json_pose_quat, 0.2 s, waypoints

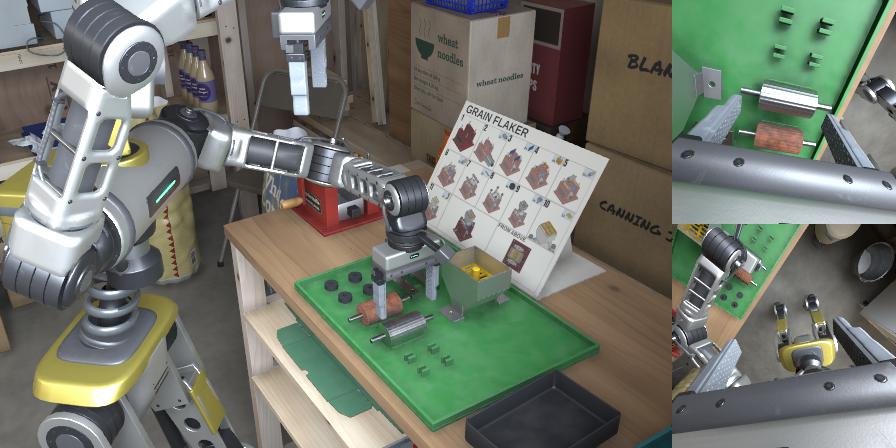R 339 39 506, 0 0 -100, 0 -100 0, 110. L 463 144 87, 0 0 -100, -77 -64 0, 96. Base. Camera 564 -904 817, -18 86 -48, 98 18 -5
{"right": {"position": [0.339, 0.039, 0.506], "rotation": [0.000, -1.000, 0.000, 0.000], "gripper": 0.110}, "left": {"position": [0.463, 0.144, 0.087], "rotation": [0.001, 0.905, -0.425, 0.001], "gripper": 0.096}, "base": [0.000, 0.000, 0.000]}

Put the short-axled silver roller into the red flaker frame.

{"left": {"position": [0.460, 0.144, 0.083], "rotation": [0.001, 0.905, -0.425, 0.002]}}
